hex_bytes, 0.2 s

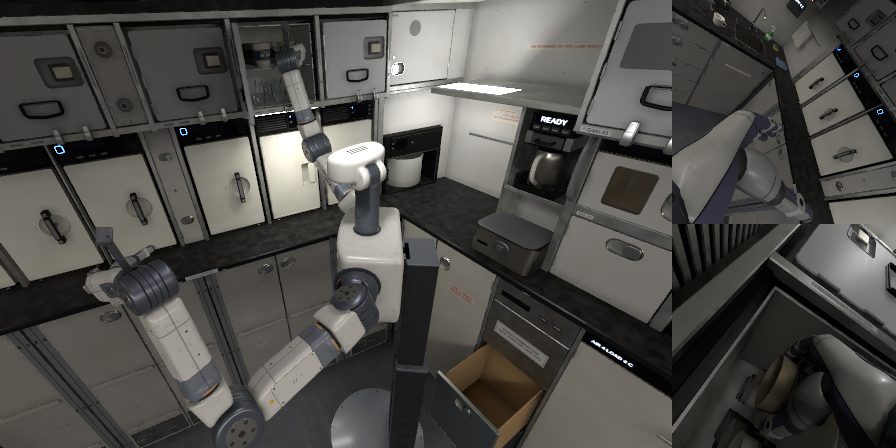R -206 37 1451, -59 -11 80, 81 0 59, 84, tips 15 -3 124, 21 96 125, 4 96 126, -12 97 122, -28 97 106. L -481 397 524, -28 23 93, 90 -26 34, 96, tips 15 12 123, 21 -106 124, 4 -106 125, -13 -107 122, -28 -104 102. Base. Camera 1943, -3 52 85, 100 5 0

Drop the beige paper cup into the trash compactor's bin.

7FA7FE7F98008008003E17FE8508018017B38008007BE8008017BA7FF8007DE812800800800800800800000800800800800800800800800800800800800800800800800800800
